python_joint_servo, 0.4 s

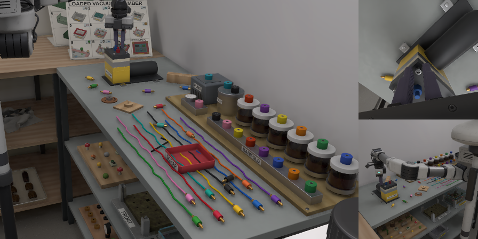R joints -70 101 90 84 80 91 -64, 753 268 141, 0 0 -100, 77 -64 0, 16. Torso joints 654. Base. Camera -174 -1436 680, 54 73 -41, 82 -58 5
arm.servo_j([-1.219, 1.755, 1.568, 1.458, 1.389, 1.594, -1.117])
arm.gripper.move(0.016)
torso.move(0.654)
base.move(0.000, 0.000, 0.000)

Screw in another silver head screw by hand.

arm.servo_j([-1.219, 1.779, 1.597, 1.457, 1.362, 1.571, -2.012])
torso.move(0.655)
